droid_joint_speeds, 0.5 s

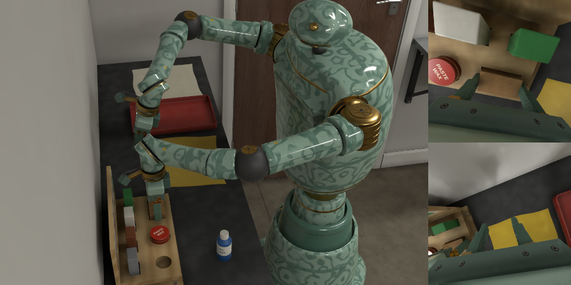R joints 114 21 -110 83 -118 88 -126, 605 -121 982, 29 -10 -95, -29 -96 1, 50. L joints 95 9 -100 57 121 -96 69, 600 71 883, 0 1 -100, -15 -99 -1, 79. Torso joints 290. Base. Camera 819 1217 2047, -26 -74 -63, -95 33 0

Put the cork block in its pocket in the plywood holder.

[0.00, 0.00, 0.00, 0.00, 0.00, 0.00, 0.00, 0.55, 0.01, 0.00, 0.01, 0.00, 0.01, -0.01, 0.00, 0.14, 0.000, 0.000, 0.000, 0.000]
